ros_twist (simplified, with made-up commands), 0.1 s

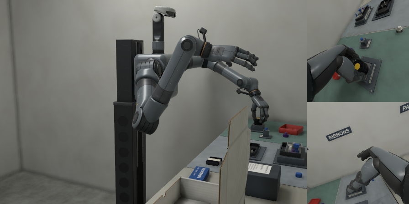R 487 -317 1187, 56 65 -50, 80 -58 14, 96, tips 17 -13 122, 29 106 123, 6 107 125, -18 107 121. L 571 258 844, 0 3 -100, -66 75 2, 40, tips 19 -18 123, 26 -75 124, 6 -74 124, -14 -42 57. Base. Camera 543 -1565 1232, -31 94 -17, 95 32 0

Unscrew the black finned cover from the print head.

right_twist: {linear: {x: 0.000, y: 0.000, z: 0.000}, angular: {x: 0.00, y: 0.00, z: 0.00}}
right_gripper: {position: 0.096}
right_thumb: {thumb_x: 0.000, thumb_y: 0.000, thumb_z: 0.000}
right_index: {index_x: 0.000, index_y: 0.000, index_z: 0.000}
right_middle: {middle_x: 0.000, middle_y: 0.000, middle_z: 0.000}
right_ring: {ring_x: 0.000, ring_y: 0.000, ring_z: 0.000}
left_twist: {linear: {x: 0.001, y: 0.008, z: 0.020}, angular: {x: 0.32, y: -0.20, z: 1.53}}
left_gripper: {position: 0.025}
left_thumb: {thumb_x: 0.000, thumb_y: 0.000, thumb_z: 0.000}
left_index: {index_x: 0.000, index_y: 0.000, index_z: 0.000}
left_middle: {middle_x: 0.000, middle_y: 0.000, middle_z: 0.000}
left_ring: {ring_x: 0.000, ring_y: 0.000, ring_z: 0.000}
cmd_vel: {linear: {x: 0.001, y: 0.000}, angular: {z: -0.01}}
